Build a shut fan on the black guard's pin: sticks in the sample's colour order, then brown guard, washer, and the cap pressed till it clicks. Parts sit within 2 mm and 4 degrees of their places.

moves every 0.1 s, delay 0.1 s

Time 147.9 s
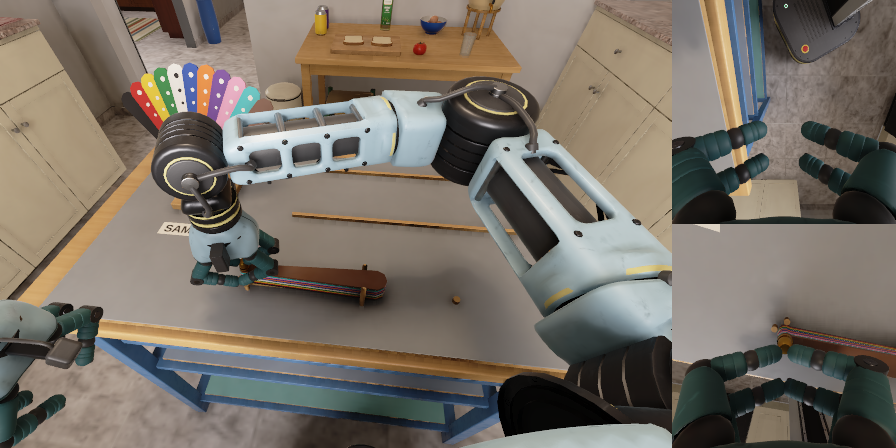C548 R463599319500600500599500515004t519491609i519511609m481506608r481494608e538545331 L422592280500600500489500401028t519522609i519478608m481478609r481523609e375543220 E476548

R501503500t500505497i500492494m500495497r500505497
R501505500i500491493m500494496r500505496
R501507500t500506496i500490493r500506496
R502509500m500494495r500506495
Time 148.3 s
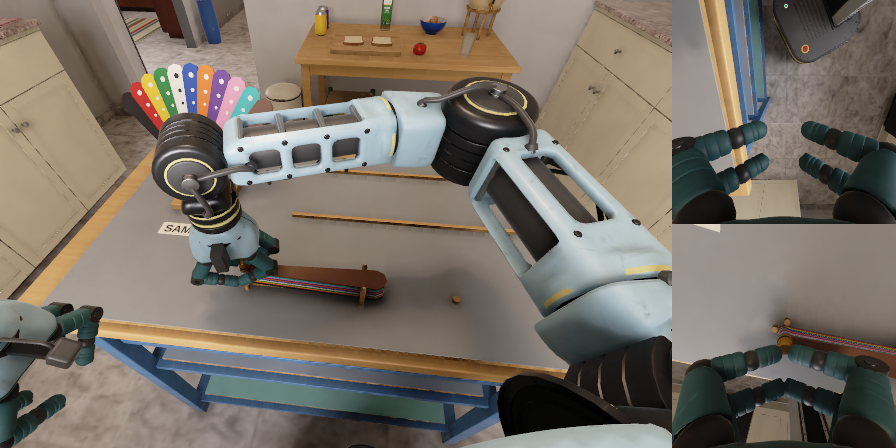C548 R462600319500600501599500515004t519491609i519511608m481506607r481494607e538545331 L422592280500600500489500401028t519522609i519478608m481478609r481523609e375543220 E476548

R502511500
R502511500
R501511500t500506497
hold
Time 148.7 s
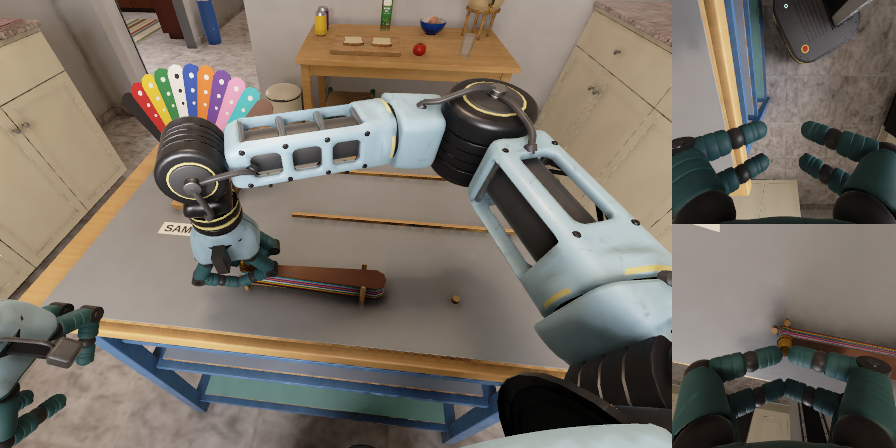C547 R462601319499600502599500515004t519491607i519511606m481506607r481494607e538545331 L422592280500600500489500401028t519522609i519478608m481478609r481523609e375543221 E476548

hold
R502510500
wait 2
R502510500
R502512500
R502513500
R502515500
